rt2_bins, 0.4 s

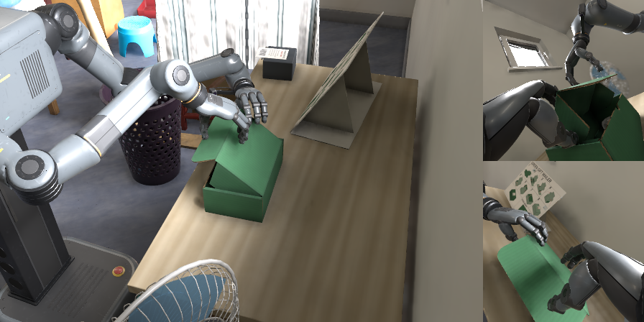R 604 127 195, -3 8 -100, 89 46 2, 72, tips 17 2 124, 28 91 125, 6 91 125, -17 91 121. L 624 268 129, 43 -70 -57, -37 43 -82, 64, tips 18 -9 124, 27 -89 124, 6 -90 125, -16 -83 121. Base. Camera 1008 -765 926, -28 71 -64, 93 36 -2

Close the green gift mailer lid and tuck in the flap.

0 128 140 120 116 129 105 63 128 128 128 128 128 128 128 128 128 128 128 128 129 128 125 128 128 128 54 128 129 128 128 124 128 128 125 128 127 120 128 128 128 128
